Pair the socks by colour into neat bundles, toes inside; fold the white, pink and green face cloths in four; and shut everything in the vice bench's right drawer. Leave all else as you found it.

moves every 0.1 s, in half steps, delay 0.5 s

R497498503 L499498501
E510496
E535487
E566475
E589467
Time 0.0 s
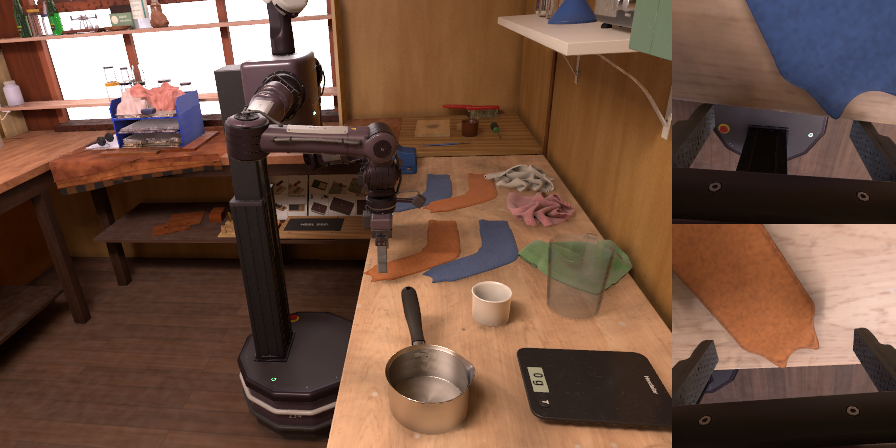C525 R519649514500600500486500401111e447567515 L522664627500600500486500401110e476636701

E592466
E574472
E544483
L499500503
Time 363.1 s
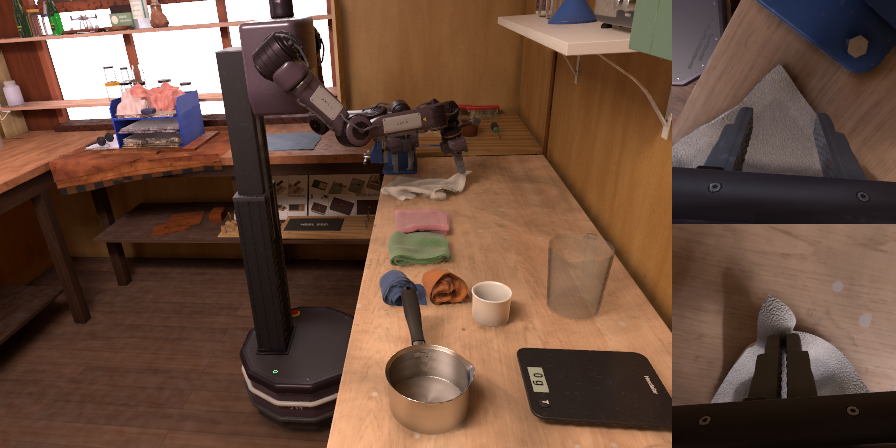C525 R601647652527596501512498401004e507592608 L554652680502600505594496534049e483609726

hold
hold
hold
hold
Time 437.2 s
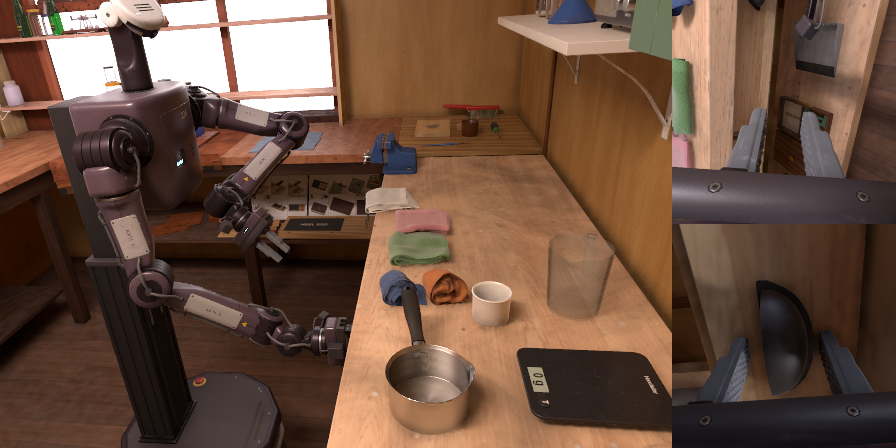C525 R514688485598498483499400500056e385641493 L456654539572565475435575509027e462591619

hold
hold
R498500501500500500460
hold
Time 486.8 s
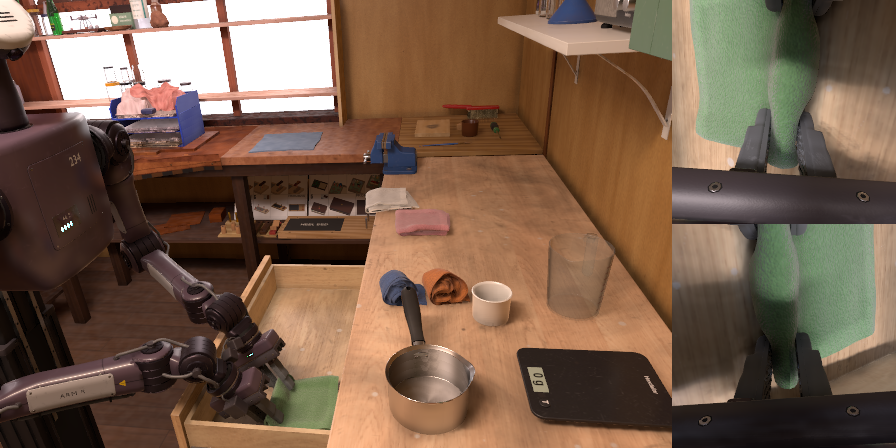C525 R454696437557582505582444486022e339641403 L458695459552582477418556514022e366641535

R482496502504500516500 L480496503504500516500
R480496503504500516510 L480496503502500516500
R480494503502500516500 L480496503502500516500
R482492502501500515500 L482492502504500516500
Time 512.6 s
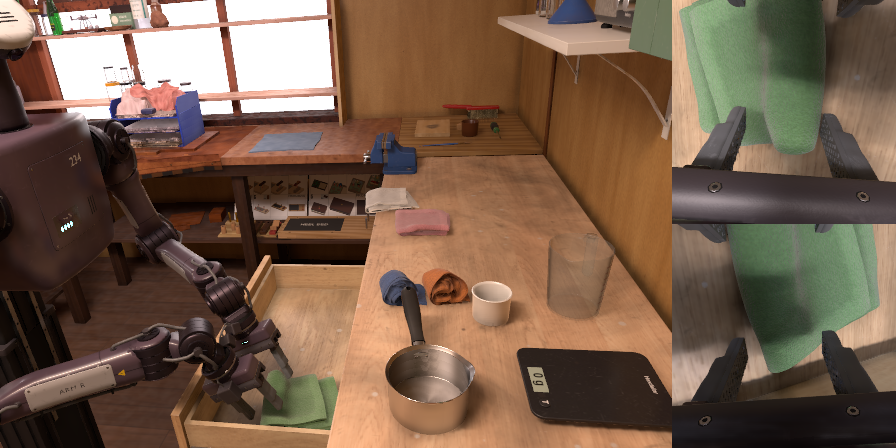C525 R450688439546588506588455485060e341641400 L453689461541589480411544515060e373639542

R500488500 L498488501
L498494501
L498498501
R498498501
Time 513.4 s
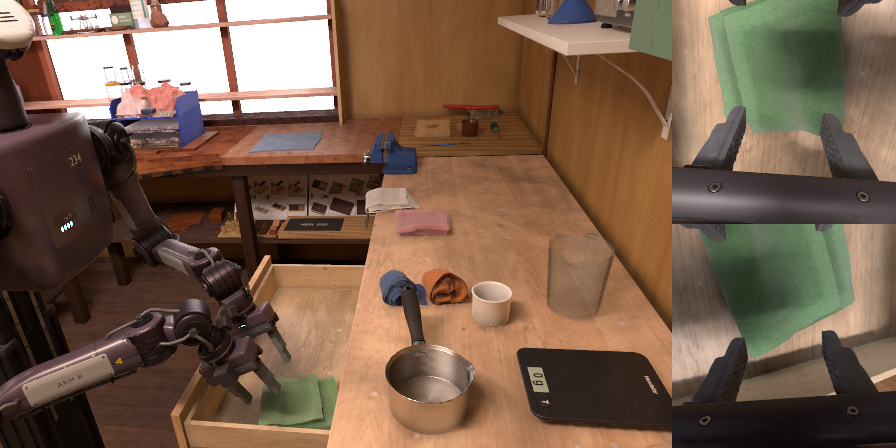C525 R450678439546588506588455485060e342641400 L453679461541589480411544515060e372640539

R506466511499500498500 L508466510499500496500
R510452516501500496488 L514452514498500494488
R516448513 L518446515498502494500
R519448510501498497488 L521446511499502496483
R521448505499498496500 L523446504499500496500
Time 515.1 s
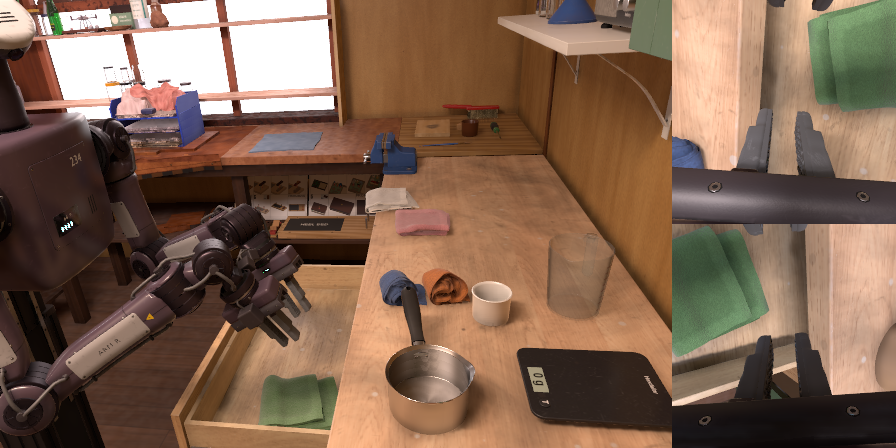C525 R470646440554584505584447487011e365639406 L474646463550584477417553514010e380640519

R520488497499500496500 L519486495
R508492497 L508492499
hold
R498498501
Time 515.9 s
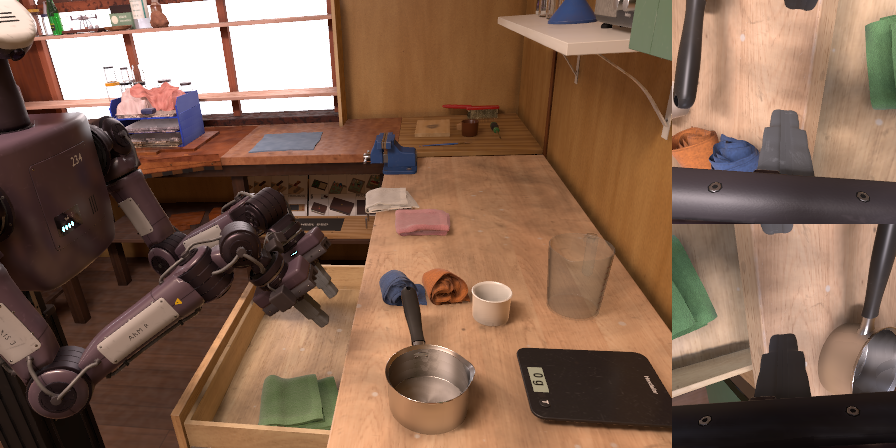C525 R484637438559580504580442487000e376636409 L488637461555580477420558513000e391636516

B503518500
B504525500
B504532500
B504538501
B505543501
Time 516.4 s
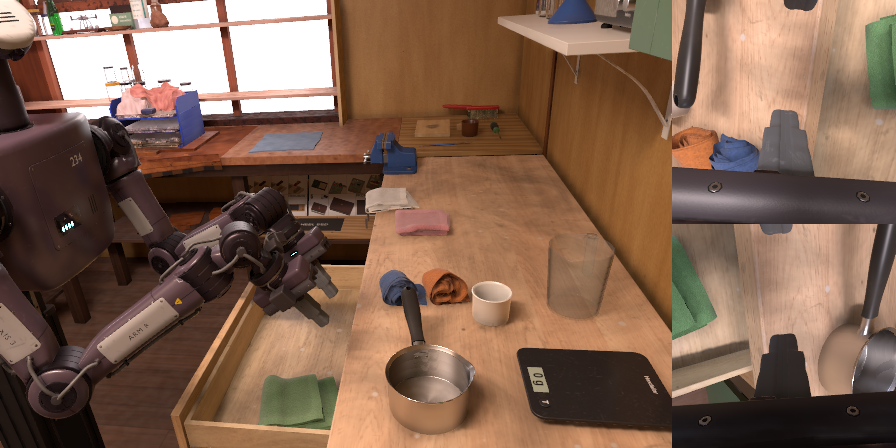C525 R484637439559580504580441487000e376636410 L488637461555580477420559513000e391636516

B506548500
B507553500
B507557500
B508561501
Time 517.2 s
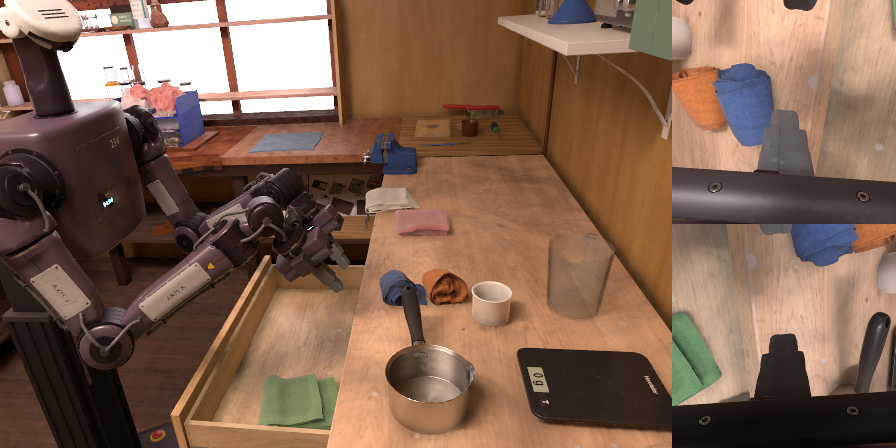C525 R492637470559580504580441487000e384636441 L497637492555580477420559513000e400636547

B509567500
B508566501
B508563501
B508561501
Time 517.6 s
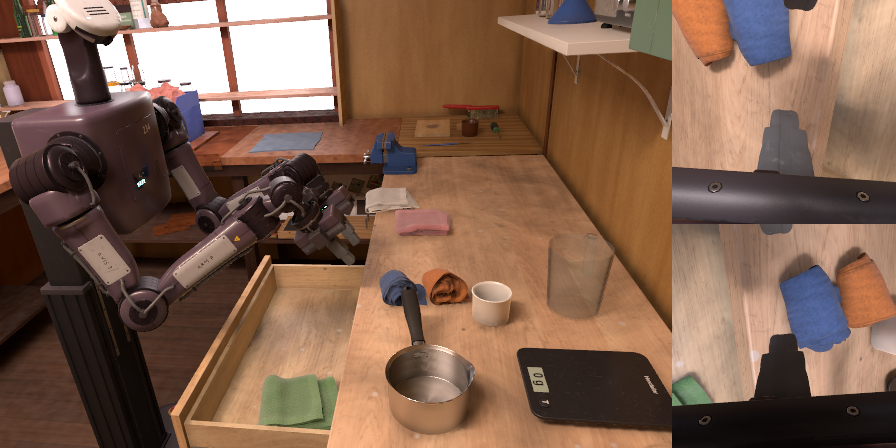C525 R500637498559580504580441488000e392636468 L504638520555580477420559512000e407636574

B507558500
B506554500
B506549500
B506544501
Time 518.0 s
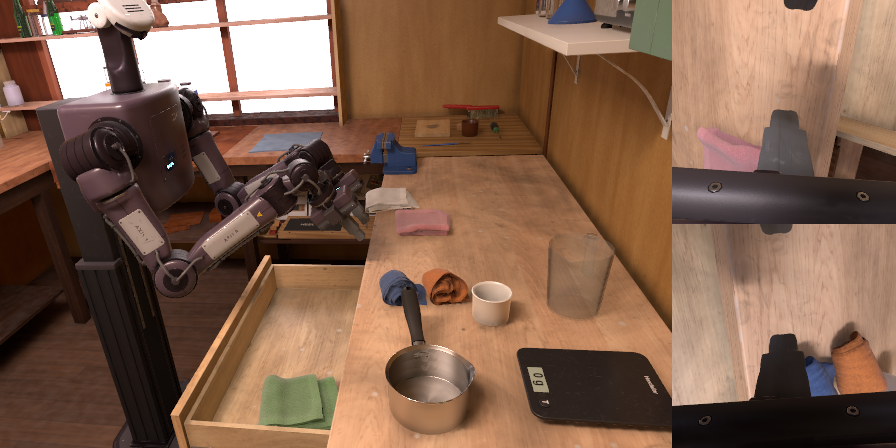C525 R508638527559580504580442488000e400636497 L512638549555580477420558512000e415636603

B505537501
B504531500
B503525500
B502519500
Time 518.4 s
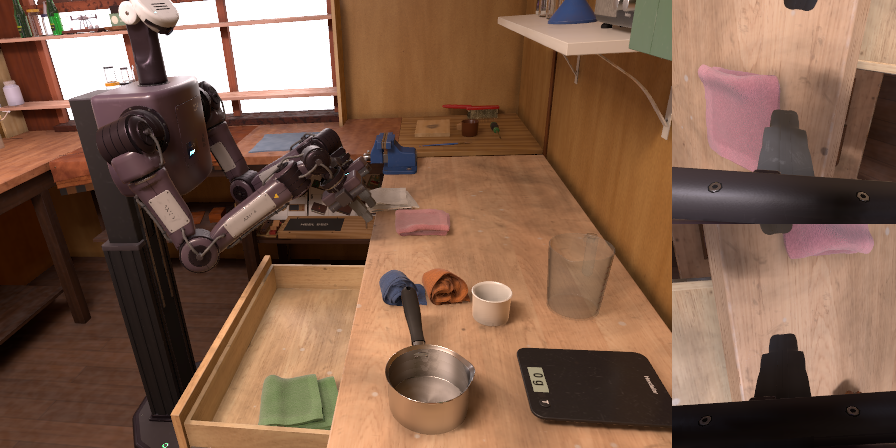C525 R515637555559580504580441488000e408636528 L519637578555580477420559512000e423636634

B501511500
hold
hold
hold
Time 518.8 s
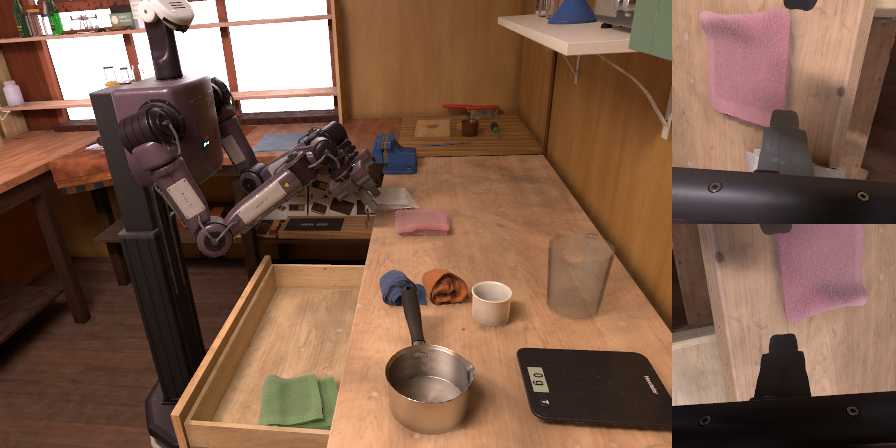C525 R519637571559580504580441488000e412636542 L524638593555580477420558512000e426636648

hold
hold
hold
R503498501 L503498501
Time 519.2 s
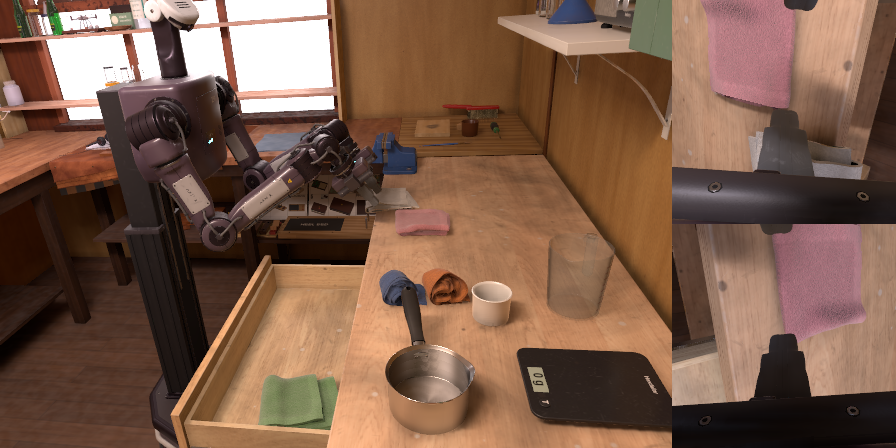C525 R520637575559580504580441488000e412636545 L524637598555580477420559512000e427636651

R508500497 L508500497
R518502496 L518502496
R528504496 L528504494
R539508497501502502500 L538508493501502502500
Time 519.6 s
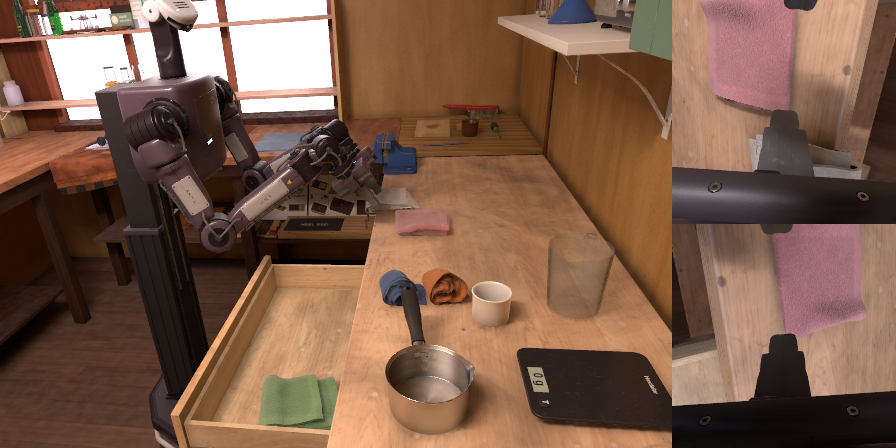C525 R520637574559580504580441488000e412636544 L524637597555580477420559512000e427636651

R547512496 L544512493
R549518493 L548516491
R545522495 L547520494
R542524493500500500500 L543524495
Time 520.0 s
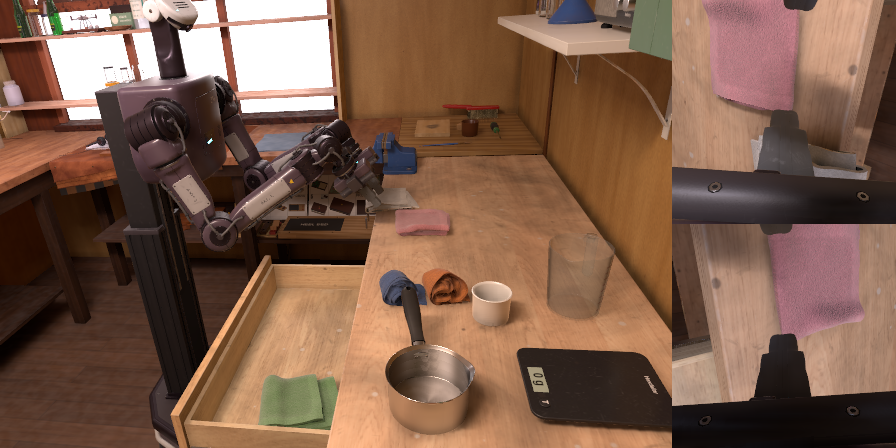C525 R523638574559580504580441488000e415635546 L528638596555580477420558512000e430634650

R542528493 L540528494
R538534495 L538534495
R532536495 L533538497
R520534497 L520534497
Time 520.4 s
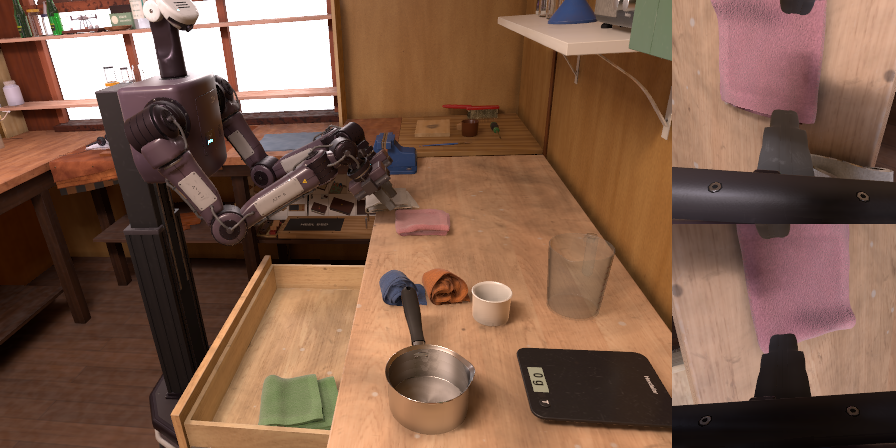C525 R534642573558581504581442487000e422631548 L538642594554581477419557513000e437630649

R510528499 L510528499
R504520499 L504520501
R501512497 L500512500
hold
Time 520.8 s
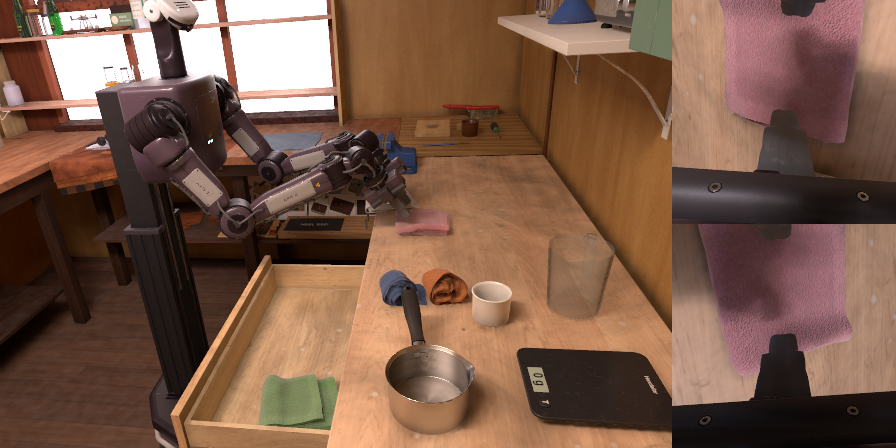C525 R544649571558581504581443487000e427628549 L548649593554581477419557513000e443627649

hold
L500502500
R498502501
hold
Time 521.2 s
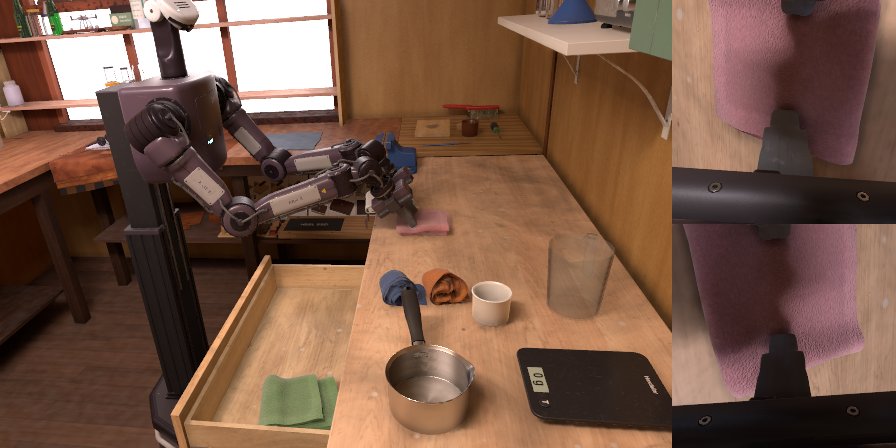C525 R547655571558581504581442487000e427628549 L550655593554581477419558513000e444626650

hold
B499500500
B491500500
B476500500
B460500500
B451500500
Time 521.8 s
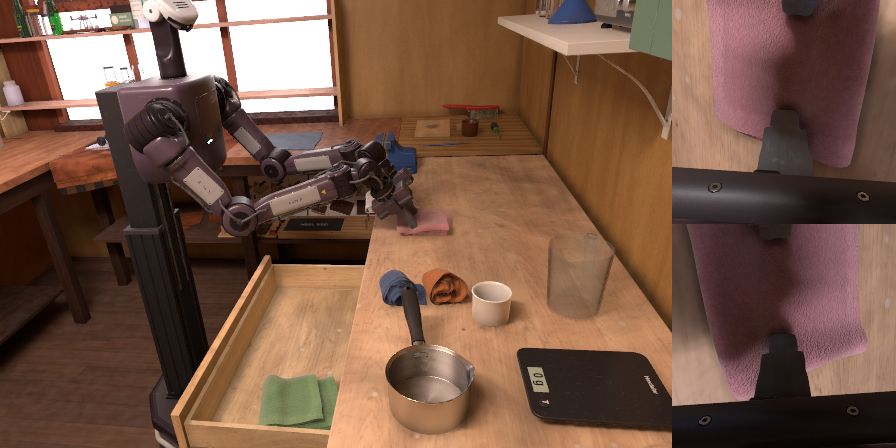C525 R547655571559581504581442487000e427628549 L550655593554581477420558513000e444626650

B451500500
B459500500
R508506497501500502500 B474500500
hold
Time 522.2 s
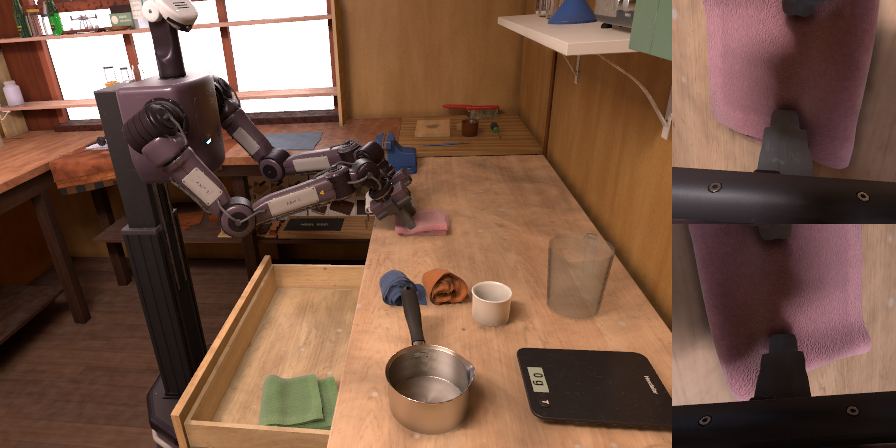C525 R542656572559581504581442487000e418628550 L546656593554581477419558513000e434626651

hold
hold
hold
R490498501
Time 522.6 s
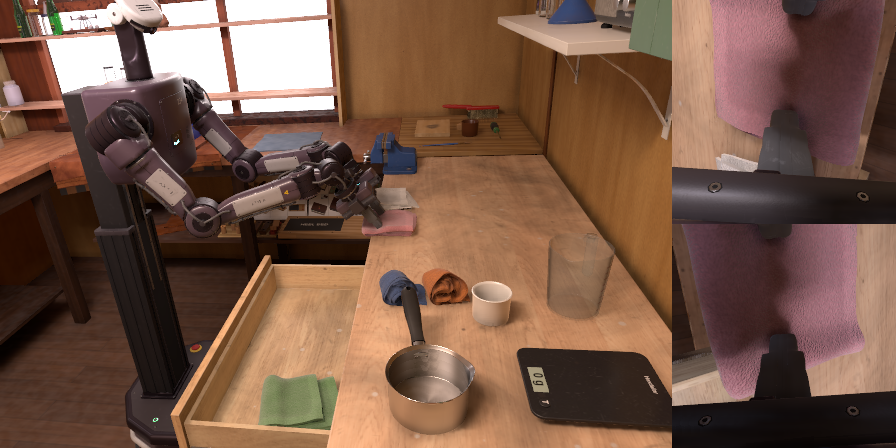C525 R519654575559581504580442487000e400628553 L523654596555580477420558513000e417626654

hold
hold
hold
hold
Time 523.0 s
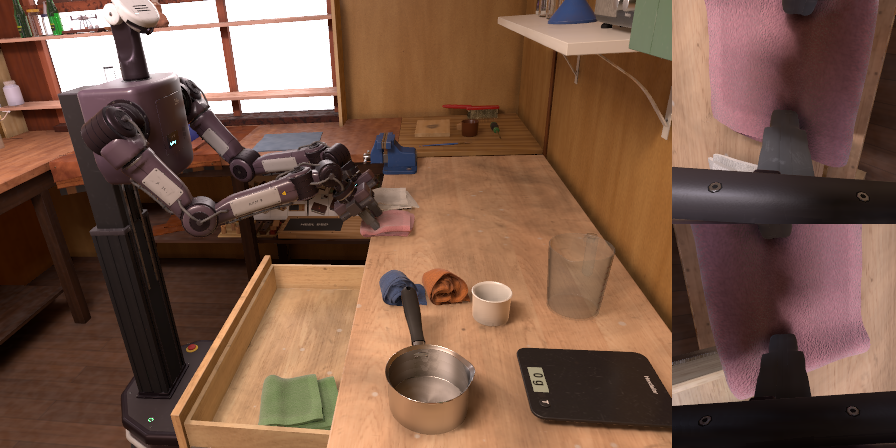C525 R521656574558581505581443487000e401628553 L525655596554581477419558513000e417626653

R498496501 L498496501500500500500
R499490498 L497490499
R499482498499500498515 L499482498499500498515
R497464499501500496500 L499466498
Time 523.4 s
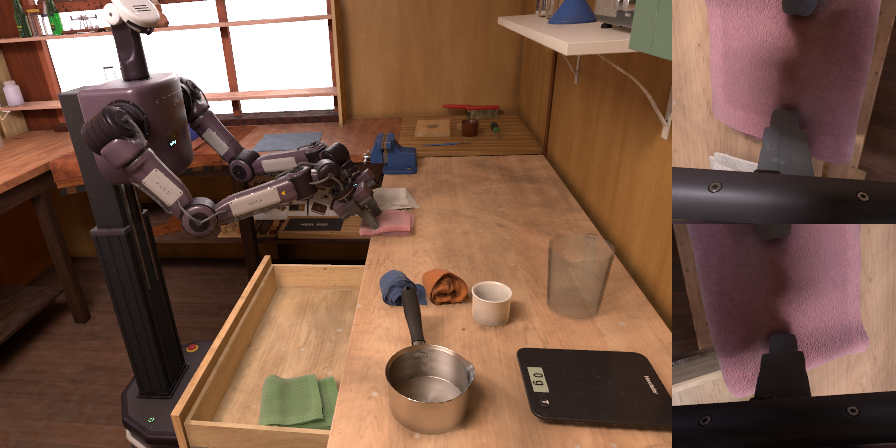C525 R520655575558581504581442487000e400628553 L524655596554581477420558513000e417626654

R495452498500500494533 L496452499501500496533
R491456499498500494500 L491456499500500494500
R487470500499500496540 L485470501500500494540
R485482501500500494540 L484482502498500494540
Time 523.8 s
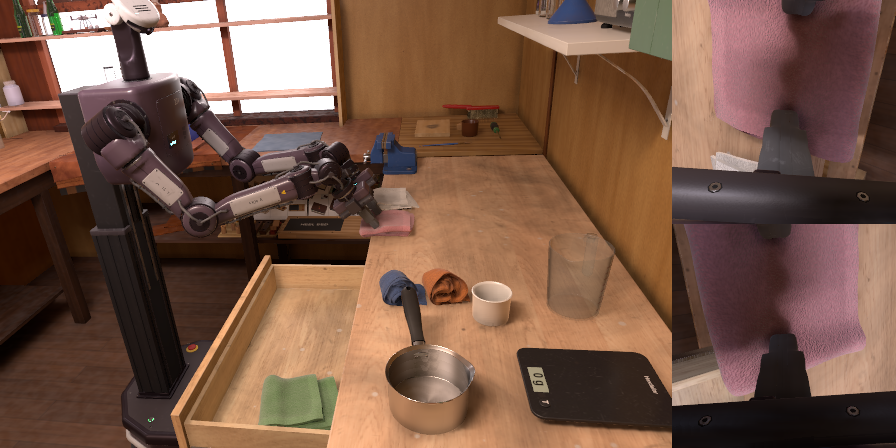C525 R520653574559581504581442487000e401628553 L524653596555580477420558513000e417626653

R482490502499500492540 L482490502498500494540
R473494503499500492534 L475494502499500492532
R467496503499500490523 L467496503499500490521
R457502505497500484500 L458502507498500484500
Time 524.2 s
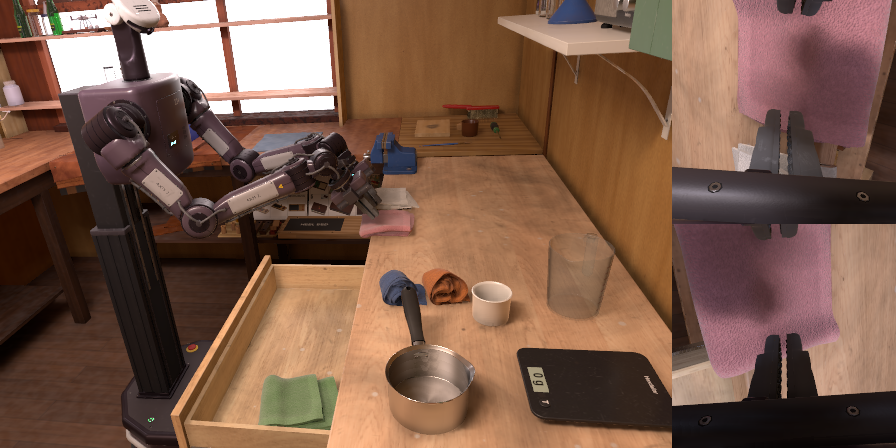C525 R519645574562579504578439487019e400628552 L522645596558578477422561513020e417626654

R451512507496500478500 L451510507496500478500
R454524508496500476500 L453524506496500476500
R460530506496500478500e453512451 L459532504496500478500
R472526504498500484500 L472528504497500484500
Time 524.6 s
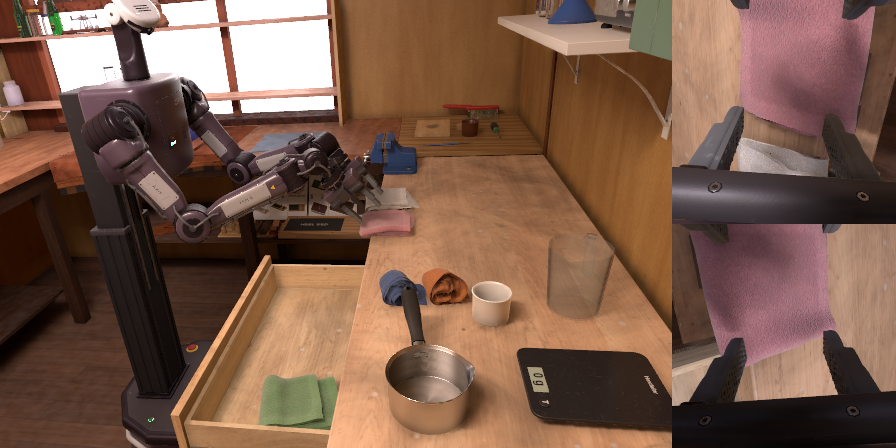C525 R515644575566575503575435488069e396631550 L519644596562575476425565512069e414629657

R484516502499500490500 L484516502499500490500
R492508501 L492506501
L496502501499500498500
R497498499
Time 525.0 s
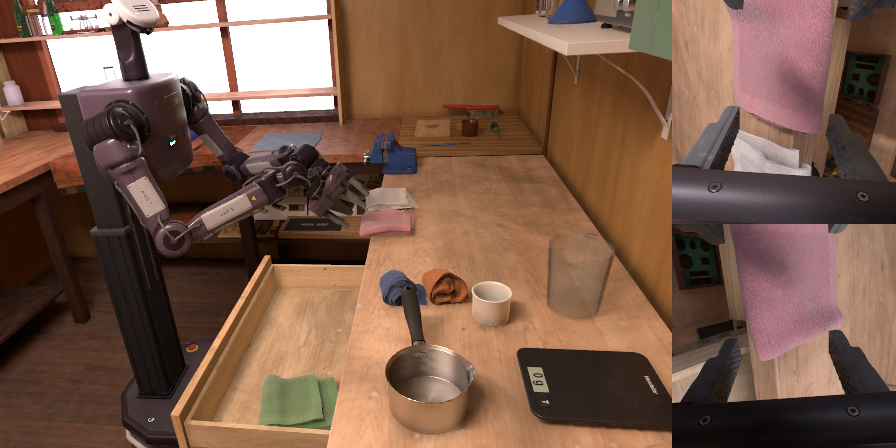C525 R504648576578562501562422490071e382636536 L508648598574562474438578510070e405632676

hold
hold
hold
R498504501499500498500 L497502499
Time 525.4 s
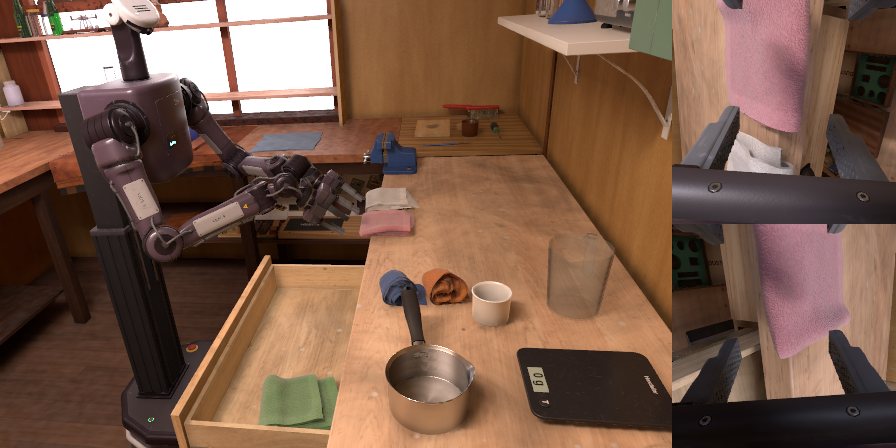C525 R502651576581558501558419490071e380636534 L506651598577558474442581510070e405632680

R500510500499500496500 L499508498501500496500
R499520498499500492500 L499520498499500492500
R501528497499500490500 L501528497499500492500
R508528497499500492500 L508526497500502494500
R518520496500500494500 L516522497498502494500
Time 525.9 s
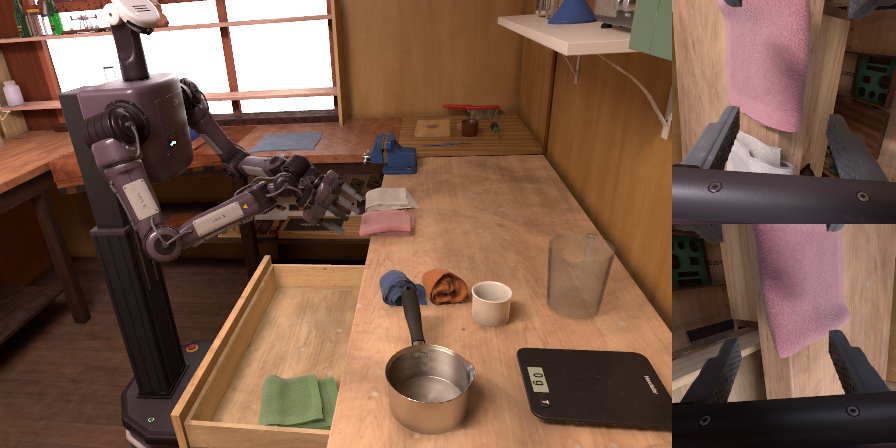C525 R502651576581558501558419490071e379636533 L506651598577558474442581509070e404632680

R527514497 L524514496499500496500
R531506497 L530506496
R533500497 L534500494
R530498496 L530500496
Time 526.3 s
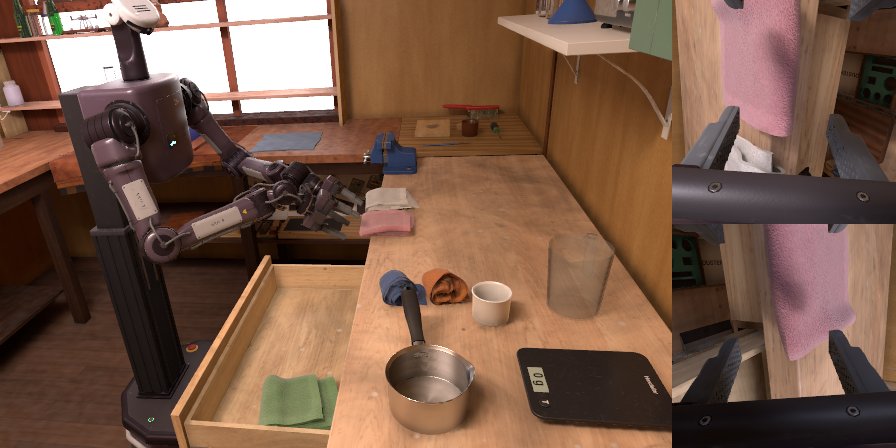C525 R502655576584554500554416491071e378636532 L506655598579555473446583509070e405631682

R522498496 L523498498
R512498498 L512498498
hold
hold
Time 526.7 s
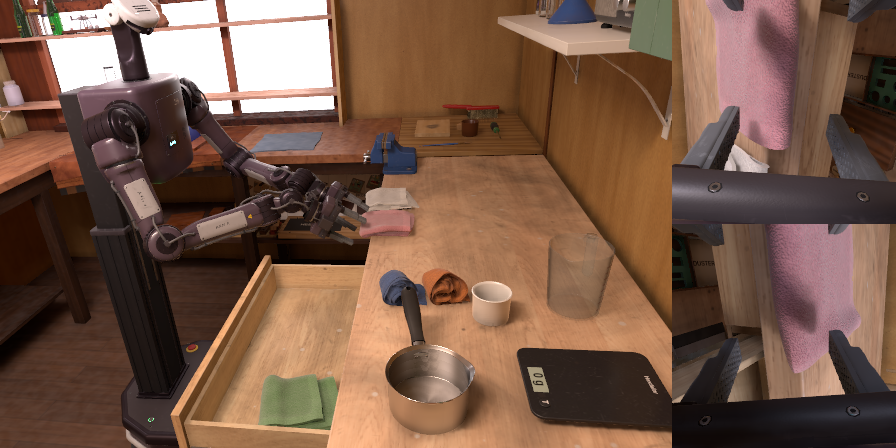C525 R509659575585552500552415491071e382635534 L512659596581552473448585509070e408631678

hold
R502494499498500501486 L503494501500500500486
R506490498498498501472 L505490502500500500472
R506488498 L507488502
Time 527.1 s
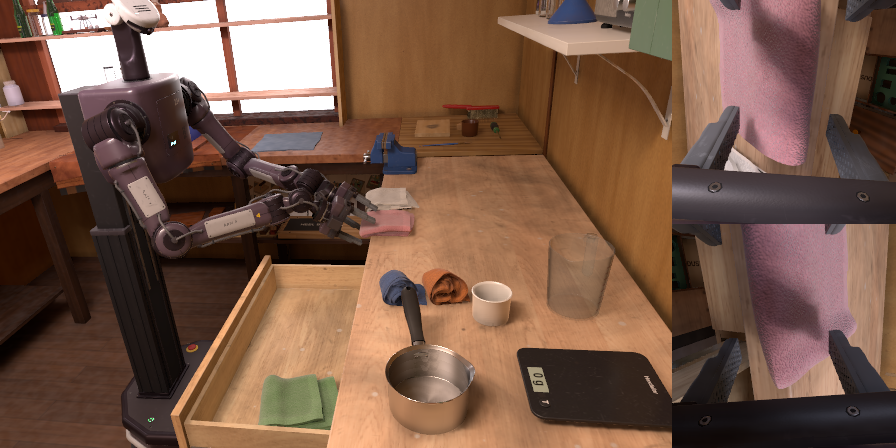C525 R513659574585552500552415491071e385635535 L517659596581552473448585509070e410630676

R506488498500500500464 L504490501500500500460
R504490499 L504490499
R502494499500500500482 L502492499500498500470
R502494499 L502496499
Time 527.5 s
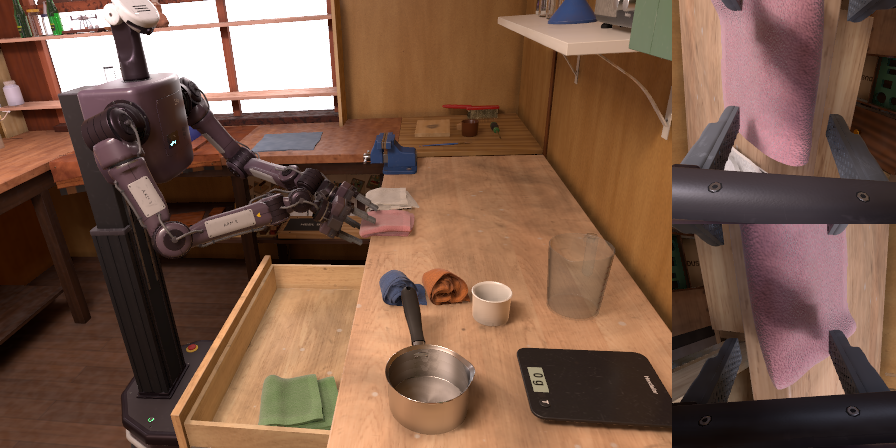C525 R514659574585552500552415492071e385635536 L517658596581552472448585509070e410630676

R502496499 L502498499500500500500
hold
hold
R498496501502500499491 L497498499500500500490
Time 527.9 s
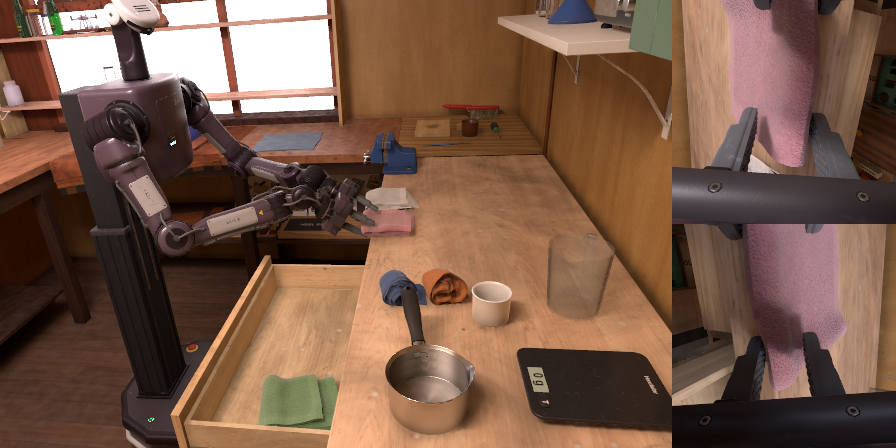C525 R516656574585553500552415492024e387634536 L519656596581552473448585509028e411629675

L497498499500500500490
L498498501500500500491
R498500501
R498500501499500498497
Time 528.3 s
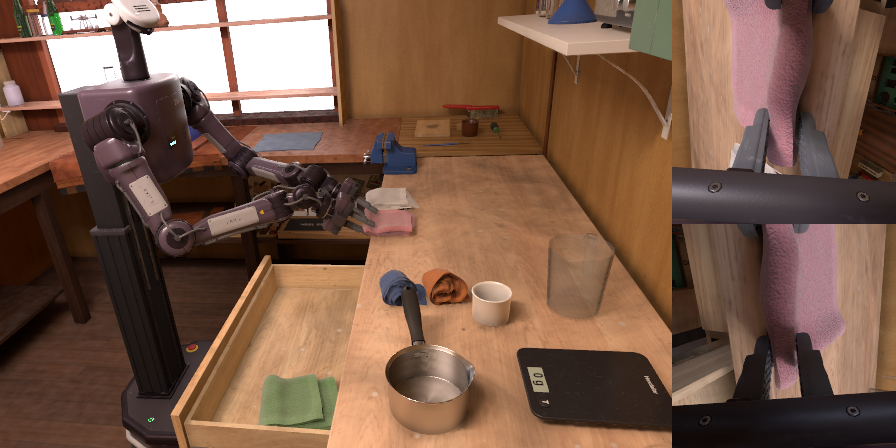C525 R516656574585553500553415492019e387634536 L520656596581553473447585508022e411629675

hold
hold
R497498499500500500494
R497498499500500500494
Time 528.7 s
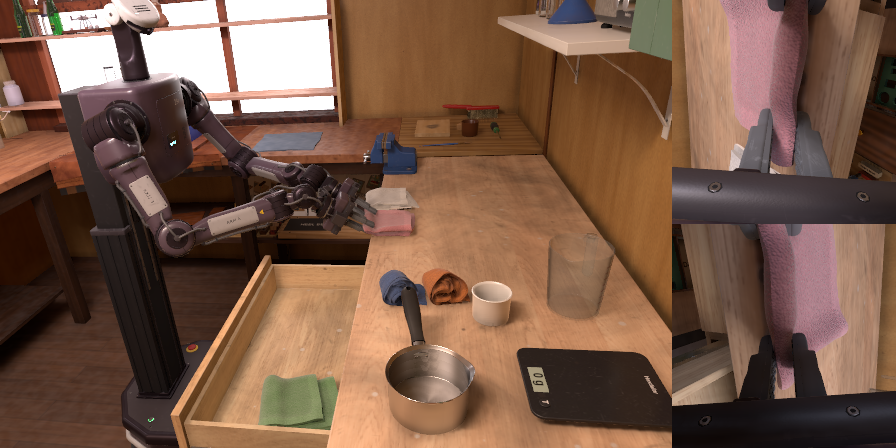C525 R516656574585553501552415492013e387634536 L520656596581553473447585508016e411629675

R498498501500500500495
R498498501500500500495
R498498501500500500495
hold
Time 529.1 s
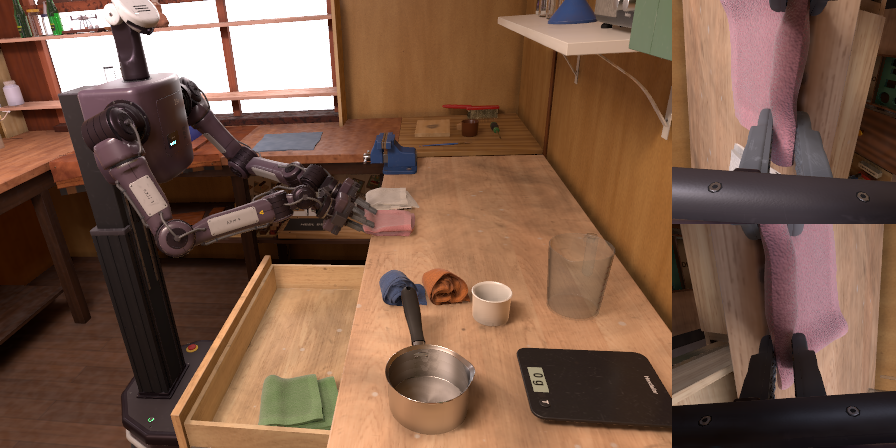C525 R516656574585552501552415492013e387634536 L520656596581553473447585508016e411629675

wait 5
R497494499 L498492501
R496486499499502503500 L496486499
R494476500 L494474500501500502500
R494466500501502504500 L492464503501500504500
R491458499502500506500 L492456501502502506500
R488452502500500506500 L487452500502502506500e501502485
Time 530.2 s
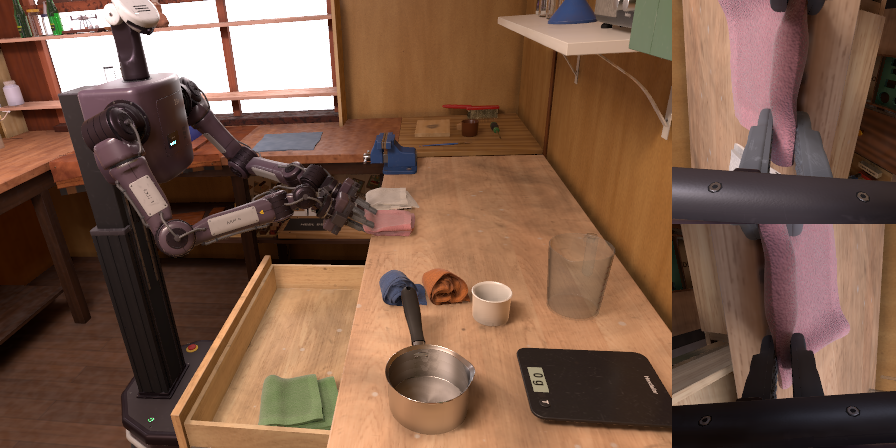C525 R516656574585552501552415492011e387634536 L520656596581553473447585508016e411629675

R484452502501502508500 L485452501501500508500
R484452502501500508500 L484454502501500510500
R482452502501500510500 L482452502501500510500
R478454504501500510500 L479454501501500510500
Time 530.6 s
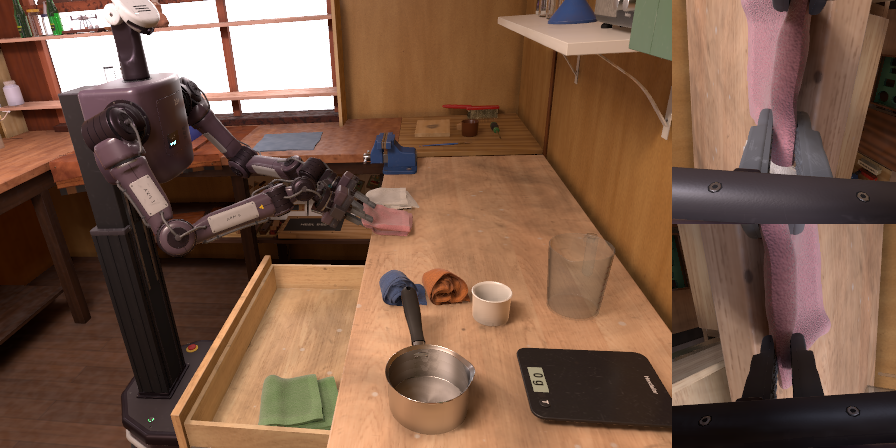C525 R515649574583555500555417491011e388633536 L519649596579555473445583509016e412629675

R473456503502500512500 L473458503502500512500
R469460503502500512500 L468460505502500512500
R462466505502500512500 L462466505502500512500
R456474507502500512500 L455472505503500509500
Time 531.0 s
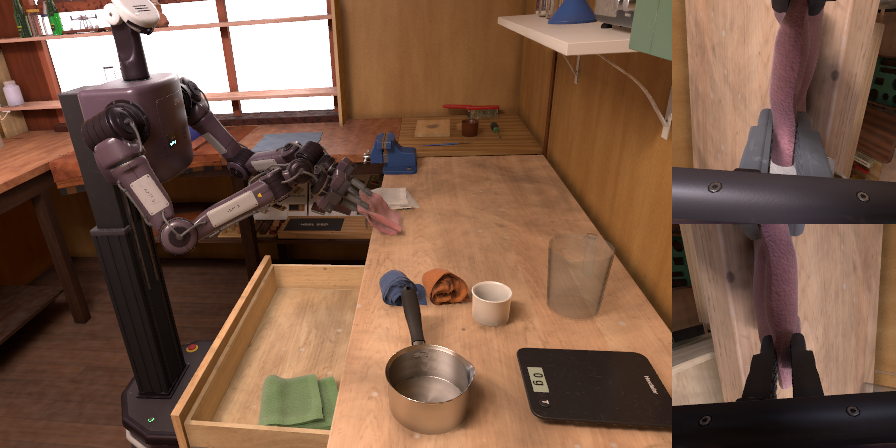C525 R512639574579561500561421490011e390633537 L516638596575561473440579510016e411630671

R453480506501500510500 L451478507503500509500
R451484507501500508500 L451484507503500509500
R453488506501500508500 L455488505501500508500
R460494506500500506500 L461492503
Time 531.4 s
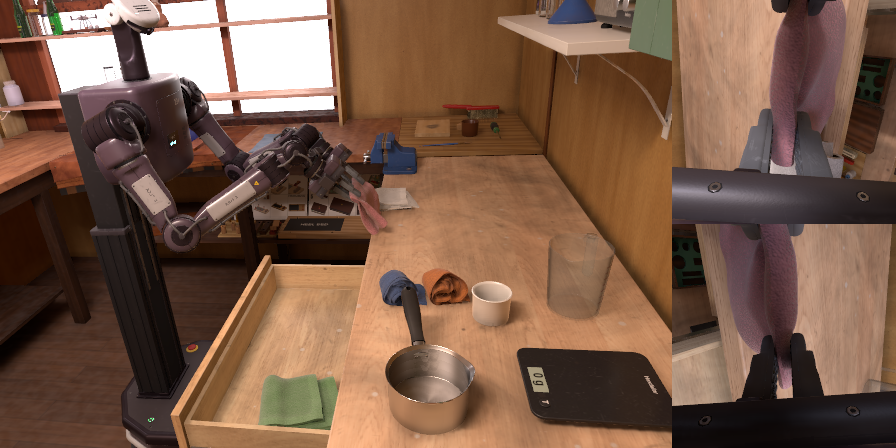C525 R505630575574567502567427489010e390633541 L509630597569568474433573511015e409632663

R472496504499500504500 L472496504501500504500
R484498502 L482498504
R492500501501500502500 L492500501
R496500501
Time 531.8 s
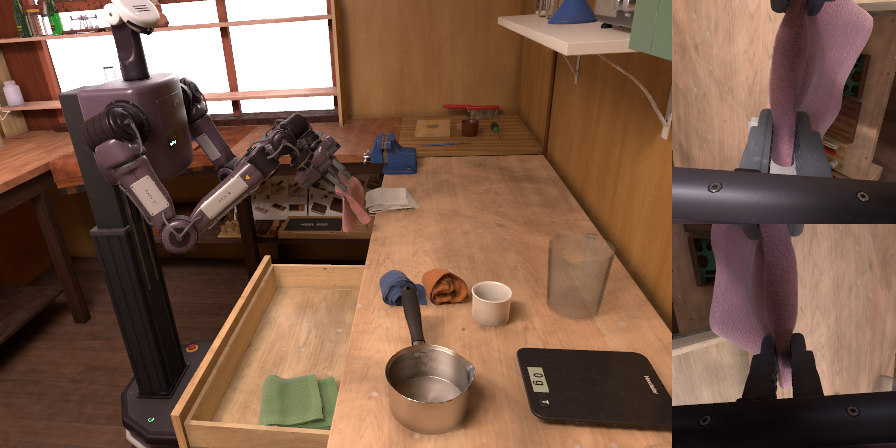C525 R496627577570572502571431488010e388634542 L500627598565572475428569512015e405634659

hold
hold
hold
hold
